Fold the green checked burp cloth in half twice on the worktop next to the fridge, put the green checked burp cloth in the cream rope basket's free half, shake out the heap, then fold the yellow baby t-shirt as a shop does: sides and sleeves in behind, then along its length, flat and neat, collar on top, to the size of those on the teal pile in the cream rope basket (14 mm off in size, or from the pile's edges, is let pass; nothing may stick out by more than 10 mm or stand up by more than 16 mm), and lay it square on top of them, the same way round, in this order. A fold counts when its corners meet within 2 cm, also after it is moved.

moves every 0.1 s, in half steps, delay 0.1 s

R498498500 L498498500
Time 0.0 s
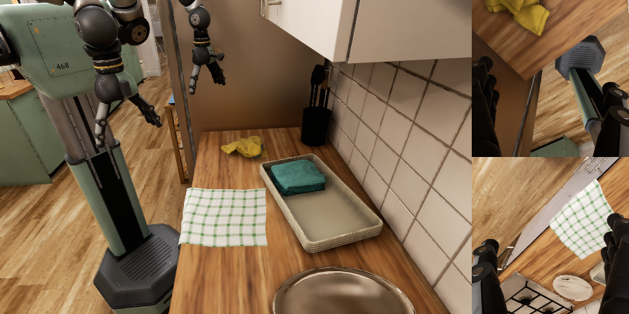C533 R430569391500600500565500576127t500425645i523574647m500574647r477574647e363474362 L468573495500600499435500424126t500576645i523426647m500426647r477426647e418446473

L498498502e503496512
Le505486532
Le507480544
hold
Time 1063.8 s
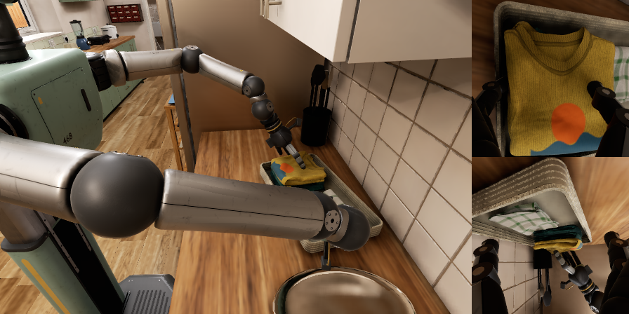C533 R549626362508571570401500512127t500425645i523602629m500574647r477603629e464544303 L552630445554583489518475405092t500556645i523397629m500446647r477398629e455549497

L497498494
L497498494
hold
L498498498
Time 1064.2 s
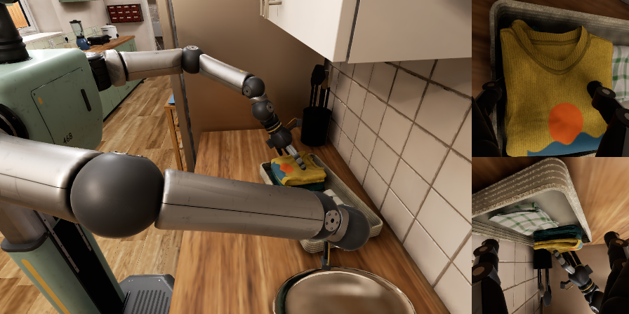C533 R549626362508571570401500512127t500425645i523602629m500574647r477603629e464544303 L552630444554583489518475405092t500556645i523397629m500446647r477398629e455549496

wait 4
L498498502500498500500
L497498506
L497498506
L497498506
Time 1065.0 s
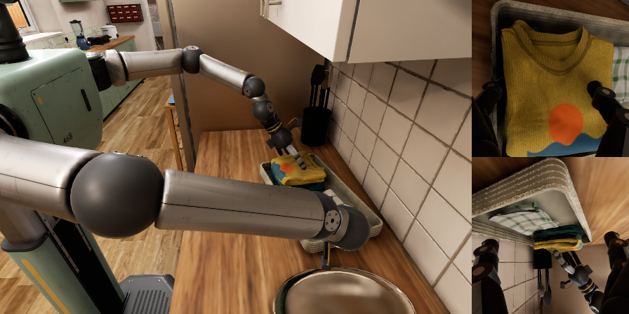C533 R549626362508571570401500512127t500425645i523602629m500574647r477603629e464544303 L552630444554583489519476405092t500556645i523397629m500446647r477398629e455549496

L497496506
L497494506
L496494504
L496494504
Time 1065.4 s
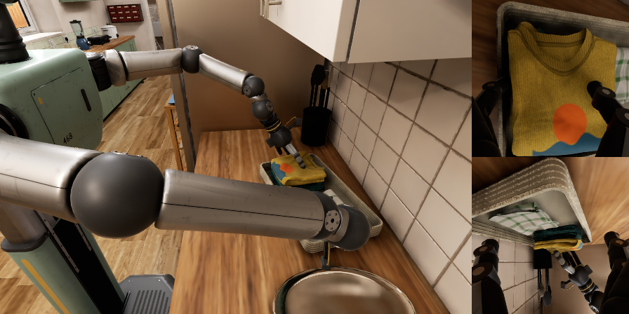C533 R549626362508571570401500512127t500425645i523602629m500574647r477603629e464544303 L552630446554583489519475405092t500556645i523397629m500446647r477398629e455549497

L497492506
L497492506
L497492506
L497492506
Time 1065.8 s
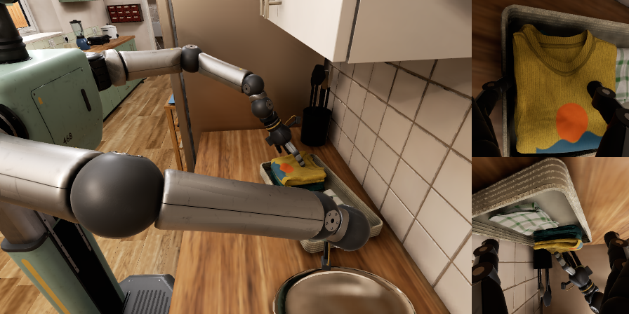C533 R549626362508571570401500512127t500425645i523602629m500574647r477603629e464544303 L551629447554583489519476405092t500556645i523397629m500446647r477398629e454548498

L499488506
L500484504
L502480504
L502480502
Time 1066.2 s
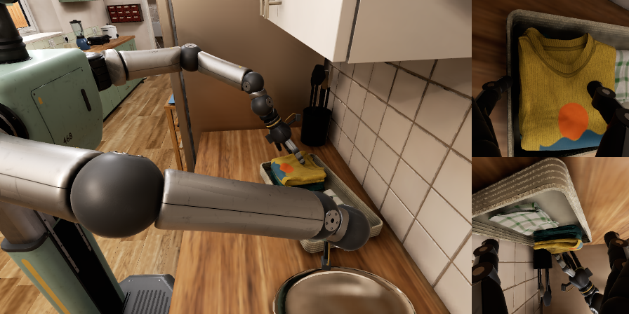C533 R549626362508571570401500512127t500425645i523602629m500574647r477603629e464544303 L552627448554583489519475405092t500556645i523397629m500446647r477398629e453547499

L502482502502500502500
L504486500504500502500
L506486499504500502500
L506486499504500502500
